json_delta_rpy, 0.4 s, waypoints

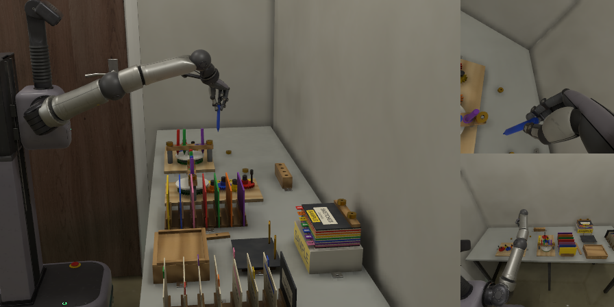R 664 -156 223, 0 0 -100, 74 67 -1, 3, tips 13 32 104, 19 47 106, 5 47 106, -9 37 47. Base. Camera 465 -2047 655, 12 95 -30, 99 -13 -1

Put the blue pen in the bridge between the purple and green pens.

{"arm": {"position": {"x": -63.2, "y": 36.0, "z": 13.7}, "rotation": {"roll": 0.0, "pitch": 0.0, "yaw": 26.5}, "grip": 0.00, "thumb": {"thumb_x": 0.8, "thumb_y": 9.7, "thumb_z": -3.2}, "index": {"index_x": -0.3, "index_y": -4.8, "index_z": -1.4}, "middle": {"middle_x": -0.2, "middle_y": -5.7, "middle_z": -2.5}, "ring": {"ring_x": 0.0, "ring_y": 0.1, "ring_z": 0.0}}, "base": {"forward": 0.1, "left": -0.1, "turn_left": 0.0}}
